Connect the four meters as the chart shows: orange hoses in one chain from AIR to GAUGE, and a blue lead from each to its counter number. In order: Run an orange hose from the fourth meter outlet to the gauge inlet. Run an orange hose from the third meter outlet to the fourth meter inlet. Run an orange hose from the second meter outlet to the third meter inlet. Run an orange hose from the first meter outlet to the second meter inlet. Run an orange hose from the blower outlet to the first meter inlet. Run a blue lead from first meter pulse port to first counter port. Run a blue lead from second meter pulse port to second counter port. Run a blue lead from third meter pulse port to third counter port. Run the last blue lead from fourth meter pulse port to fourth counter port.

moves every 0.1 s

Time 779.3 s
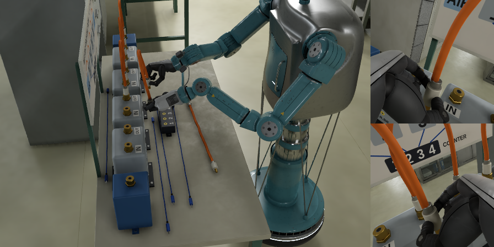C539 R456738605450554433420500560007t518531607i518561608m507545563e543733677 L460738572433555551560500580007t520469606i518439608m506455563e570738539

B501549500
L500500502 B501539500
B500527500
B500512500
hold
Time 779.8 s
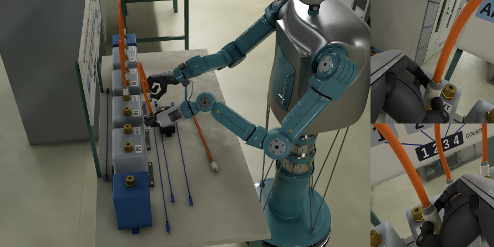C539 R458738585449555433420500560007t518531607i518561608m507545563e546733658 L463738552433554551561500580007t520469606i518439608m506455563e572738520

hold
hold
Lt500484492
hold
hold
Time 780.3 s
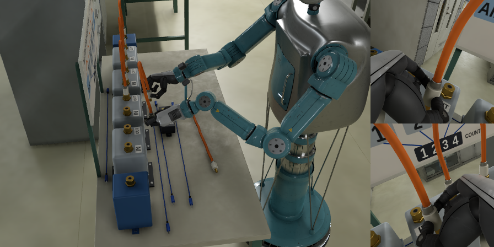C539 R458738587450554433420500560007t518531607i518561608m507545563e545733659 L462738553433555551560500580007t520469606i518439608m506455563e572738521

hold
hold
hold
Rt499515492i504481487
hold
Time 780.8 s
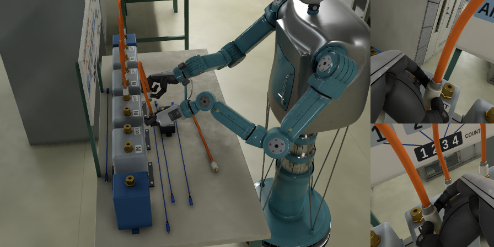C539 R458738587450554433420500560007t518531607i518561608m507545563e545733659 L462738553433555551560500580007t519469606i518439608m506455563e572738520

hold
hold
hold
hold
hold
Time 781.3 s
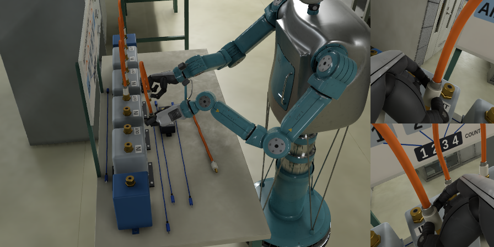C539 R458738587450554433420500560007t517531607i519561609m507545563e545733659 L462738553433555551560500580007t519469606i518439608m506455563e572738520

hold
R480499494498500502500 L480499502498500503500e484488496
R461499488497500504500 L460498503496500506500e470475496
R455501486497500504500 L453499502496500507500t499484492e468474505
R462502487497500503500 L459502502497500506500e475480514
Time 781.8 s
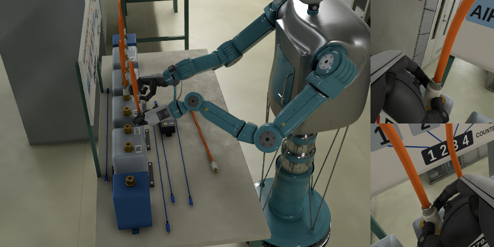C539 R445738582448550431420499560007t517531607i519561609m507545563e541728652 L449738554430552548560507579007t519469606i518439608m506455563e563731520

R471505491498500502500 L469505502498500504500
R478507493 L477507501
R488509496 L487508501
R496507498 L496507501
R500506501 L501507500
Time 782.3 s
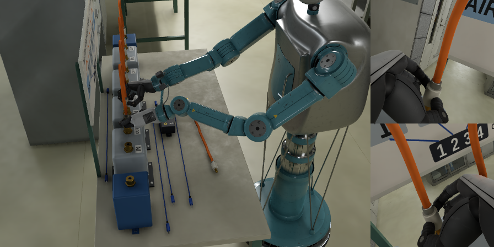C539 R436742579447548430420499560007t517531607i519561609m507545563e537722644 L439742554428550548560511579007t519469606i518439608m506455563e556726527

R500506500 L501506500
R500505500 L500505500
L500503500
Rt501515493
hold
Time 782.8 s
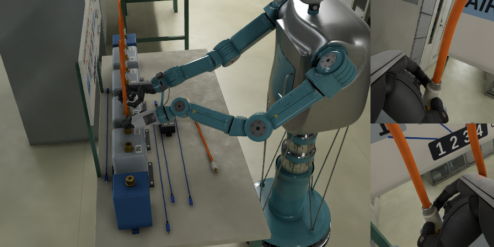C539 R436743579447548430420498560007t517531607i519561608m507545563e537723643 L439743555428550548560511579007t519469606i518439608m506455563e557726527

R500503500t502517492i504479485 Lt500482491i505520487
R500504500t502519490i504478483 L500503500t500480490i505521485
R500505500t502520490 L500505500i505522485
R501508500500500500500 L500508500t500480489
R501511501 L501511499
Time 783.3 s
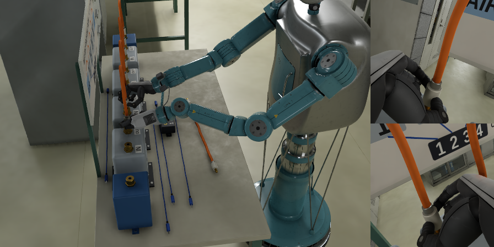C539 R436743579446547430420498560007t517531607i519561608m507545563e538723643 L439743555428550548560511579007t519469606i518439608m506455563e557727527

R501514502 L501514499
R501514501 L501514499
R502516502 L502517498
R502519502 L502519498
R502522503t502521488i504478486 L503522498t500479489i504521487
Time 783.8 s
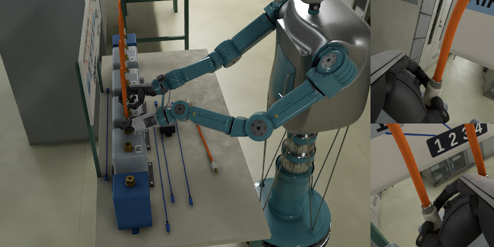C539 R436745579446546430420497560007t519531606i519561608m507545563e538723643 L439745555427549548560512579007t520469606i518439608m506455563e557727528

R502524503 L503524498
L503523498
hold
R502518503
hold
L503518498
R502514502 L502515499
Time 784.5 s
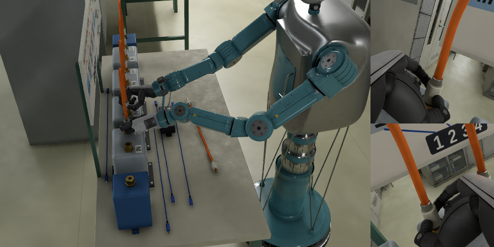C539 R436747579446546430420497559007t521531606i518561608m507545563e538724642 L439747555427549548560512579006t522468606i519438608m506455563e557728529

R501511501 L501511499
R501507500 L500507500
R500503499 L500504501
R500500498 L499500502
R500497497 L499497502
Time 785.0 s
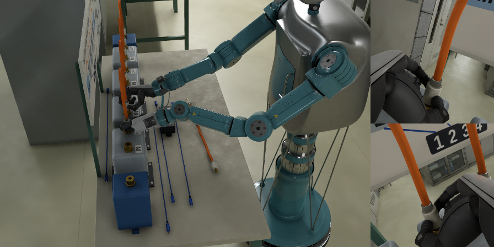C539 R436746579446548430420498560007t520532606i518562609m507545563e538724642 L439746555428551548560511579006t520468606i518438608m506455563e557727529

R500497497 L499497502
hold
Lt501480488
hold
Rt501516492i504482489 Lt501484492i503517490
R500499498t500506498i501493497 L499499502t500494498i501506498
R500500498t500499500i500500501 L499500502t500501500i499500500
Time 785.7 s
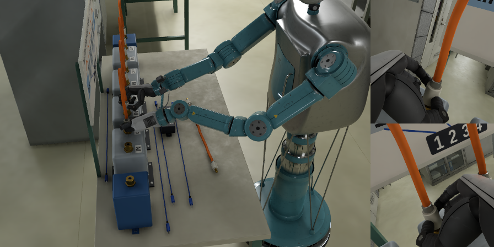C539 R436746579446548430420498560007t519531606i518562609m507545563e538723642 L439746555428551547560510580007t519468606i519438608m506455563e557727529

Rt500498500i500501500 Li499499500
R500501498t500499500i500499500 L500500502i500501500
R506499501i500500499e501503508 L505498500t500501500i500501500e504503492
R513496506t500496501i500503499 L513496497t500504501i500497500e509507486
R522492513t499490500i499510498m500499504 L525492493t498511500i499491498m500501504e518514479
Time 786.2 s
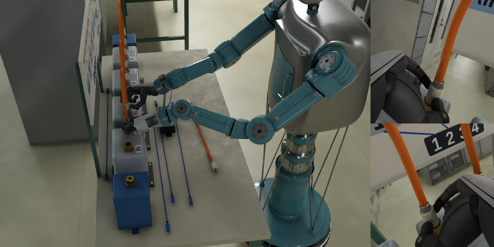C539 R439745581447548430420498560013t519528607i517567609m507545563e539725645 L442745554428551548560511579012t519472607i517433610m506455563e559728526

R531489517t498491501i499509497m500500506 L534489491t498509500i499491497m500500506e525517475
R533493514t498495500m500500506 L535492495t498505499i499494498m500500506e525516479
R530498508i500501500m500500506 L531498500i499499500m500500506e522514486
R528501504m500499505 L529501503m500501505e521513491
R527501504m500499504 L527500503m500501504e519511493
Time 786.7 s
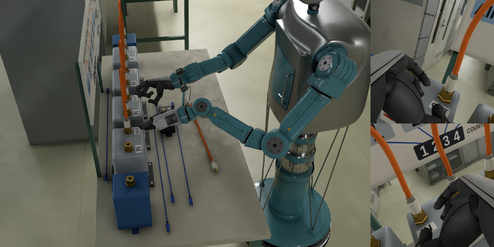C539 R454742586447548430420498560023t517521607i516574608m507544572e547734657 L458742553428551548560511579022t517479606i516426608m506456572e571737517

R517500503i500499500 L517500502i500501500e512507495
R506500501i500499500
L500501500500500500500m500500501
hold
R501501502501500500500 L502501499499500500500
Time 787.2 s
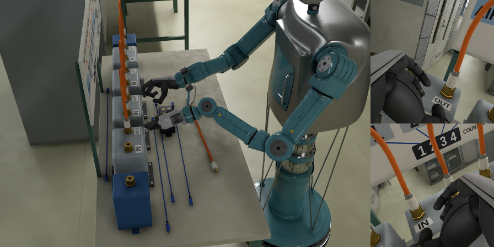C539 R458742587447548430420498560022t517521607i517573608m507543574e549736659 L462742554428550547560511579021t517478606i517427608m506457574e574738516

R505504510507497498500 L508504499494502500500
R510508520513495497500 L516508500489503500500
R512508525516493497500 L521509500486503500500
R513509525517493496500 L522510500485503500500
R513509525517493496500 L521510500485503499500
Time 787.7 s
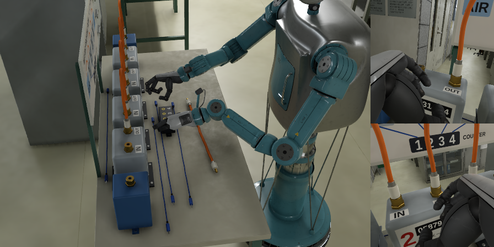C539 R464747598456567440414489550022t517521607i517572608m507543574e549735670 L472747553430560539564528572021t517478606i517427608m506457574e579740512

R513509525517493496500e498489528 L521510499485502499500e511501490
R512509525517493496500e498487527 L522510500485501498500e510500491
R512509525516493496500e499488525 L522510500486501498500e509501493
R513510525516493496500e500489523 L521510500486501497500
R513510524517493496500 L520510500485500496500
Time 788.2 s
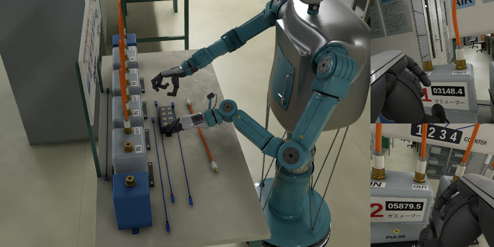C539 R471753612467585458408481534022t517521607i517572608m507543574e549729684 L483752552434571522567543561021t517478606i517427608m506457574e585741508

R512509524517493496500 L521510501485500495500
R513509524517493496500 L521510500486500494500
R513509524517493496500 L520510500486499493500
R513510524517493496500 L520510501486499492500
R512511525516493496500 L520510501486499491500
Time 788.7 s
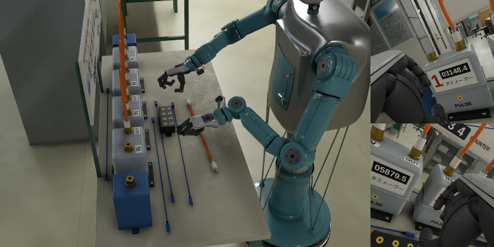C539 R478758626477596483403479516022t517521607i517572608m507543574e549724693 L495758552443582502572549550021t517478606i517427608m506457574e587742508

R513511524516494497500 L521510501486499490500e498500502
R513510524517494497500 L520510500486499489500
R513510523517493496500 L519509500487499488500
R512510523516493496500e501489512 L519509501487499487500
R513510523516494496500 L519510501487500486500
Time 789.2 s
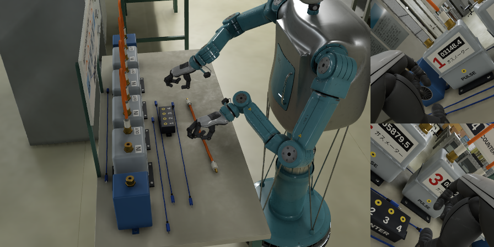C539 R485764639483598510402483498022t517521607i517572608m507543574e551719700 L506763551462590479581543539021t517478606i517427608m506457574e586743511

R513510523516494496500 L518510500488500486500
R512510521515494497500 L517509500488500486500
R511510521514494497500 L517509500488500485500
R511511521514494496500 L516510501489500485500
R511511520514495497500 L516510501490501485500
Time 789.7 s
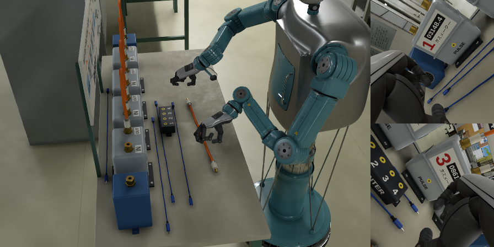C539 R491769652486593534402491483022t517521607i517572608m507543574e553716705 L516769551486591461591528531021t517478606i517427608m506457574e584743515

R511512519514495497500 L515512501490501485500
R511518518513495497500 L514518500490501484500e505507517
R510526516511495497500 L512526500492501484500e513511521
R508538512509496498500 L510538500495501484500e512509517
R505543508506498499500 L506543500497501486500
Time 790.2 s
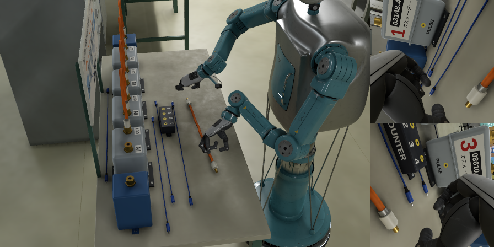C539 R496783661486585551403499474022t517521607i517572608m507543574e556718706 L523782550510585448596504527021t517478606i517427608m506457574e586747524

R502530504 L503530499498501491500
R501511502501500500500
hold
hold
hold
R499500500
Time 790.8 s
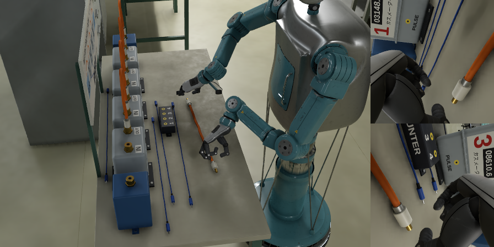C539 R497788662486584553403500474022t517521607i517572608m507543574e557721704 L524787550514584447597500526021t517478606i517427608m506457574e587747525

R500509500 L499510501500501500500
R501525500499501500500e500508493 L499526501500502500500
R502533501e501511490 L499534500500503501500
R501529500500501500500e501511490 L499530500
R501519500500501500500 L500520500
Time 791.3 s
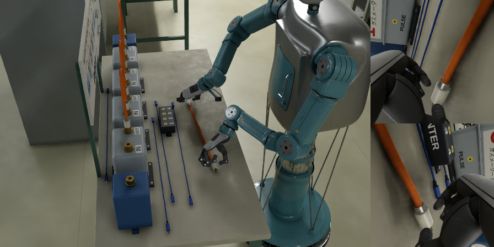C539 R497799662487584553403500476022t517521607i517572608m507543574e557725701 L523799550512584447597501523021t517478606i517427608m506457574e588748526

R500509500
L500502500
hold
Rt501505500i501495500 Lt501495500i501505500
hold
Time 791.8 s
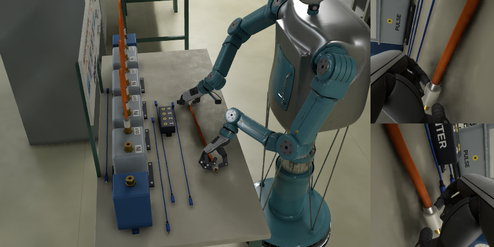C539 R497801662487584552403500476019t517523607i517570608m507543574e558726700 L523801550512584447597501523018t517476606i517430608m506457574e589748527

Ri501495500 Li500505500
Ri500495500 Li500505500
Rt500501499i500495500 Li501505500
Rt500502499i500495500 Lt500499500i501505500
Rt500503500i501495500 Lt500497500i501505500
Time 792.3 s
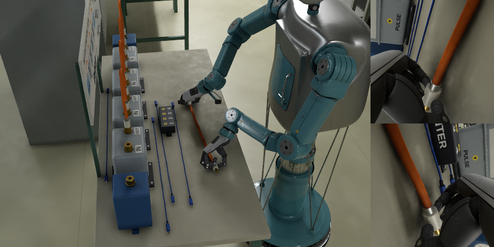C539 R497801662487584552403500476011t517527606i518563608m507543574e558726700 L523801550512584447597501523011t518473606i518437608m506457574e589748527

Rt500504500i501495500 Lt500496500i500505500
Rt500499500i500499500 Lt500499500i499500500
Rt500505498i501495497m500500499 Lt500496498i501505497m500500498
Rt501511495i502489493m500500497 Lt501490496i502510494m500500497
Rt502516493i503486491 Lt501485494i503515492m500500497
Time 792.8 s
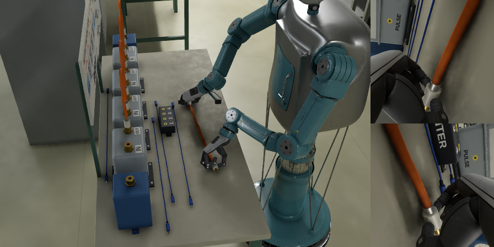C539 R497801662487584552403500476008t518530606i518561608m507543572e558726700 L523801550512584447597501523007t518470606i518439607m506457572e589748527

Ri503486492m500500497 Lt501487494i503514492m500500497
Rt501515493i502484491m500500497 Lt501485494i503516492m500500497
Ri501484491m500500497 Lm500500497
Rt502514494m500500497 Lm500500497
Lm500500497
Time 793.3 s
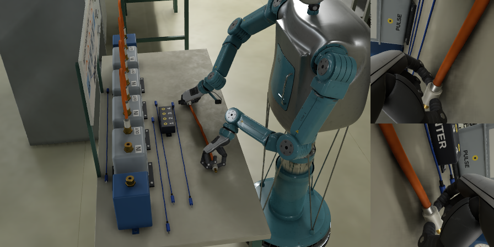C539 R497801662487584552403500476006t517531606i518561608m507543568e558726700 L523801550512584447597501523006t517469606i521439608m506457568e589748527

R500500500m500500497
Lt503486493m500500497
R500498500499500500500t503515492i504483490m500500497 L500498500501500500500t503485492i500517489m500500497
R500485498493501502500t502516491i504482489m500501498 L499486498506501504500
R501471496486501504500m500501498 L498471496511501509500t503484492i501518489m500499498
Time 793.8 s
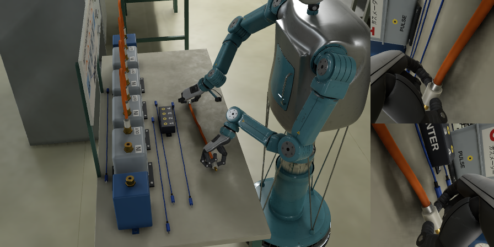C539 R497797661486587546403496477007t518531606i518561608m507544564e558724702 L523797550508587452597504522006t518469606i519439608m506457564e590748525

R501464492482502504500 L497464493514500511500
R501463489482502504500m500501499 L497464491515499511500
R499464484482503505500 L495465489515499511500e511494472
R498465480482504505500 L494465487514498511500e510492473
R498466475482504504500 L492466485514498511500e510492475
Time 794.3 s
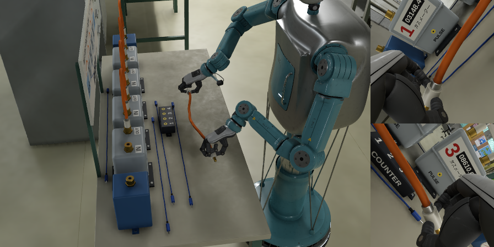C539 R497778652480597516403482486007t518531606i518561608m507545563e562717711 L520778545489597476595517527006t519469606i518439608m506456563e596746510

R498467473482504504500 L492467484515498511500e511492476
R497468471483505504500 L491469483515497510500e510492477
R496469468483505504500 L490470482514496510500e509491479
R495470465483505504500 L489472482514496510500
R495471464483506503500e489509485 L488473482515496510500
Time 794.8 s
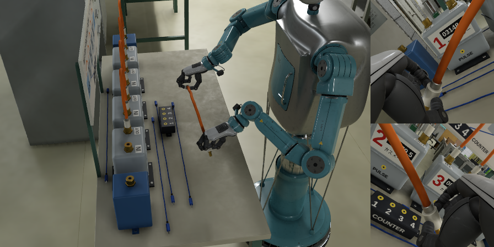C539 R495762634474596487404474502007t518531606i518561608m507545563e560718709 L514762537471596502589526538006t519469606i518439608m506456563e602741499

R495472462483507503500e487512480 L488475482515496509500
R494474461483507503500e488515476 L487477483515495509500
R494476459483507503500e488518471 L486479484515495508500
R493477459483507502500 L485481486515495508500
R492479458483507502500 L485484488515494507500
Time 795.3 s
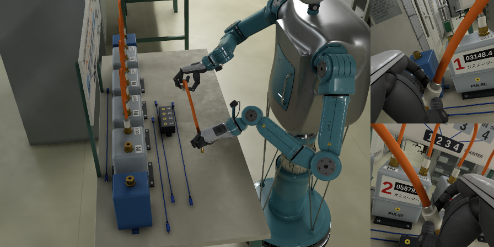C539 R491748612467587462406474523007t518531606i518561608m507545563e553726695 L506751530456587524581526553006t519469606i518439608m506456563e606738493

R492481458483508502500 L484486490515493507500
R492484459483509502500e491516459 L484487492515493507500
R491486460484508501500 L483489494515494506500
R490488461484508501500 L482491497516494506500
R490490463483509500500 L481493500516493506500
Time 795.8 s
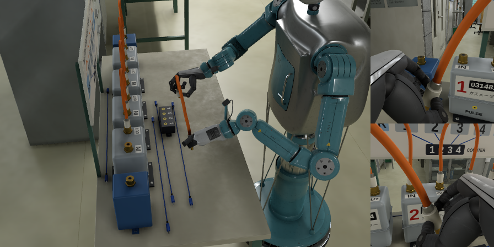C539 R486740590458572444412483544007t518531606i518561608m507545563e550734674 L496744527443571541571517569006t519469606i518439608m506456563e605740496

R490493465483509500500 L482496503515492504500
R488496468484509500500e501505464 L481498506515493504500
R487499471484509499500e501503468 L481501509516493504500
R488501475485508499500 L482502511515493503500
R493502485491505499500 L489502508509495501500
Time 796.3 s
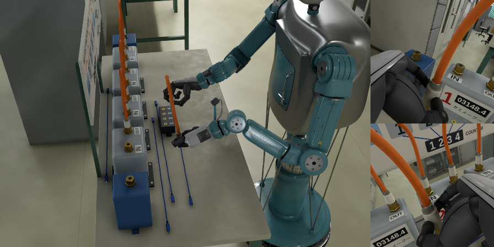C539 R480738574450555433420499559007t518531606i518561608m507545563e551737655 L486743532433555550561501580006t519469606i518439608m506456563e599746508

R498500495496502500500 L496500504
hold
L500500500
hold
hold
B504507500
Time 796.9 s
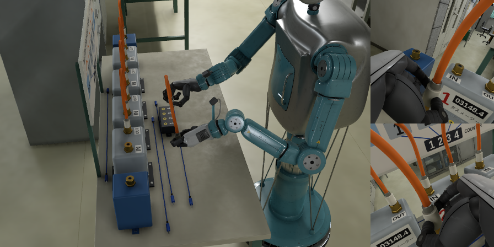C539 R480738573449554433420500560007t518531606i518561608m507545563e551738653 L486744532433555550560500580006t519469606i518439608m506456563e598746510

B511519500
R499501498501500500500 Lt500484492m500499500 B518532500
B523542499
B527549499
B528551499
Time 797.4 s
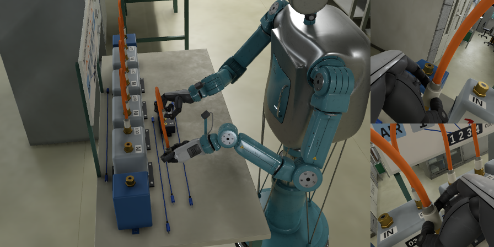C539 R471738552449554433420500560007t518531606i518561608m507545563e544738635 L477743510433555550560500580007t518469606i518439608m506455563e591746491

B526548500
B522541500
B517530499
B510517499
hold
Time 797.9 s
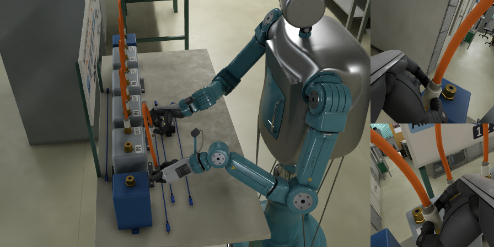C539 R464738533449554433420500561007t518531606i518561608m507545563e536738613 L470744491433555551560500580007t518469606i518439608m506455563e583746470

hold
B500500500
hold
hold
R486500496500500502500 L485499501500500502500
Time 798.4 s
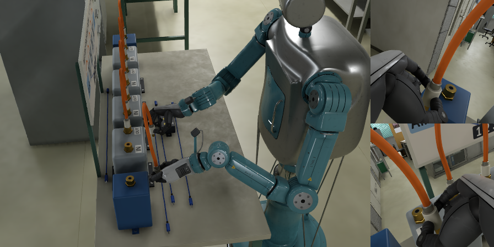C539 R464738533449554433420499560007t518531606i518561608m507545563e536738613 L470744492433554550560500580007t518469606i518439608m506455563e583746470

R468499491499500505500 L465498504501500504500
R457501487498500506500 L455500504501500505500
R459503488498500505500e485486485 L457502504501500504500
R468505491499500504500e487487488 L466503504500500503500
R476507493 L474507503500500502500
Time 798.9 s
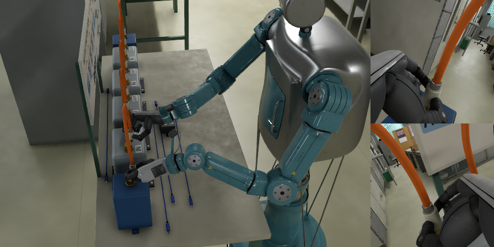C539 R445740528445548432421494561007t518531606i518561608m507545563e530732606 L449744494430549551560503580007t518469606i518439608m506455563e568744476

R485509496 L485509501
R494508498 L494508500
R500506500 L499506500
R501507501t500516492 L500507500
R499506500 L500507500
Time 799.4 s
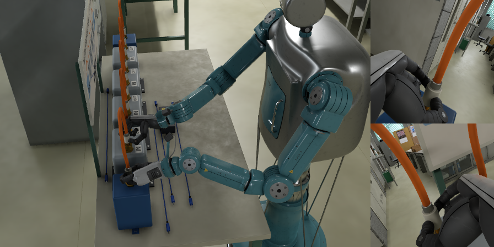C539 R442743527445548432421494560007t519531606i518561608m507545563e529731604 L447748494429548552560503580007t518469606i518439608m506455563e565743478

R499504500500500500500
hold
L499503500
hold
hold
hold
